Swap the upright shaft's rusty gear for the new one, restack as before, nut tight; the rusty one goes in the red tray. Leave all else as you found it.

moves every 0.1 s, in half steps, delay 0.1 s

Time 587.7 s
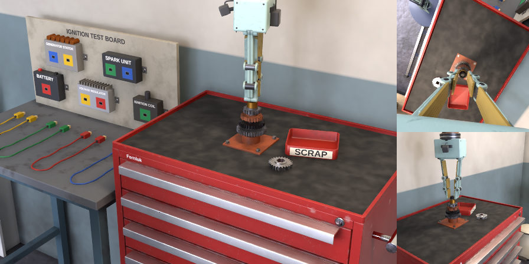C524 R532637617500600500542500591029e438496570

R500500500500588500500
R500500500500588500500
R500500500500586500500
R500500500500586500500
R500500500500586500500
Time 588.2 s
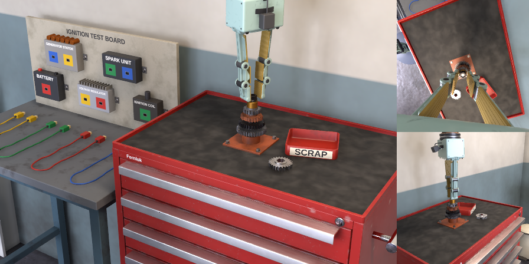C524 R532637617500600500591500542029e438496571

R500500500500586500500
R500500500500586500500
R500500500500586500500
R500500500500586500500
R500500500500586500500
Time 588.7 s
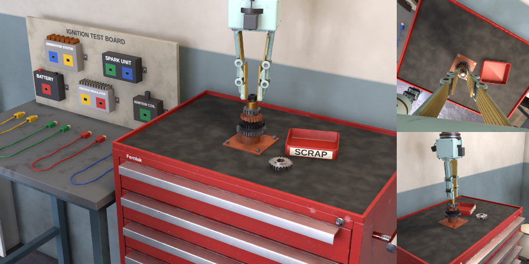C524 R532637617500600500591500459029e438496571

R500500500500586500500
R500500500502586500500
R500500500500586500500
R500500500500586500500
R500500502500586500500
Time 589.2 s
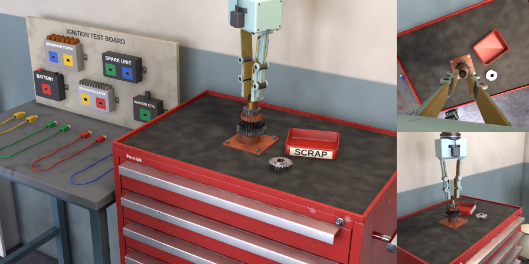C524 R532637617500600500536500407029e438496571

R500500500500586500500
R500498500500586500500
R500500500500586500500
R500500500500586500500
R500500500500586500500
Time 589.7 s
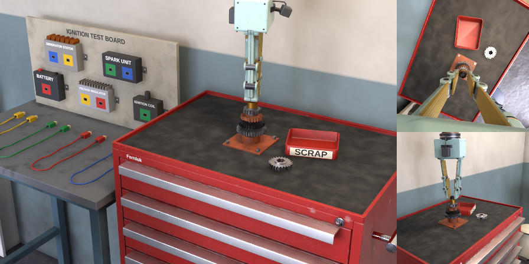C524 R532637617500600500467500405029e438496571

R500500500500586500500
R500500500500586500500
R500500500500586500500
R502500500500586500500
R500500500500586500500
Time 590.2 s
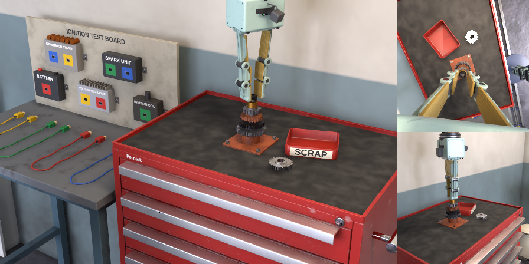C524 R532637617500600500407500463029e439496571

R500500500500586500500
R500500500500586500500
R500500500500586500500
R500500500500586500500
R500500500500574500500
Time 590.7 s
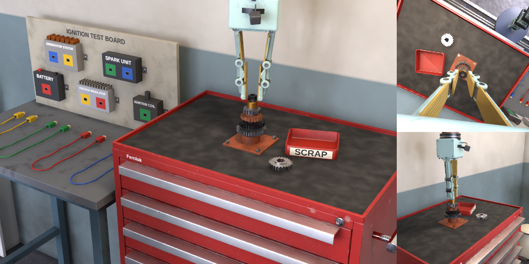C524 R532637617500600500408500539029e439496570

R500500500500542500500
hold
hold
R500500500500498498471
hold
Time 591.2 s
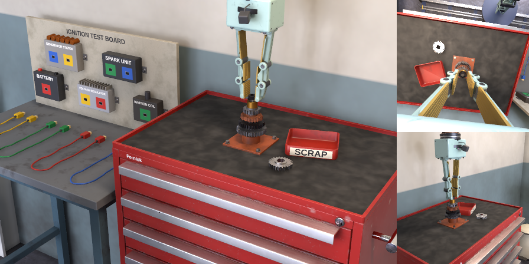C524 R532637617500600500417500555029e439496570

R500500500500500500500
hold
R500500500500498500500
R500500500500472500500
R500500500500438500500
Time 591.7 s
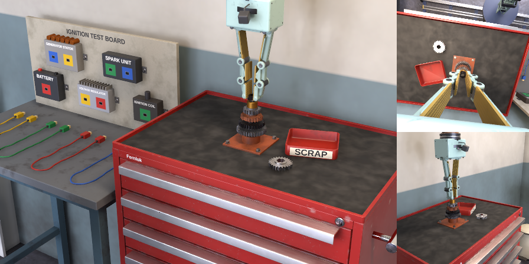C524 R532637617500600500415500553018e438496570

R500500500500418500500
R500500500500414500500
R500500500500414500500
R500500500500414500500
R500500500500414500500
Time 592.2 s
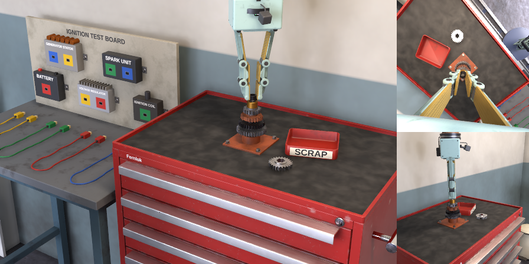C524 R532637617500600500403500475018e438496570

R500500500500414500500
R500500500500414500500
R500500500500414500500
R500500500500414500500
R500500500500414500500
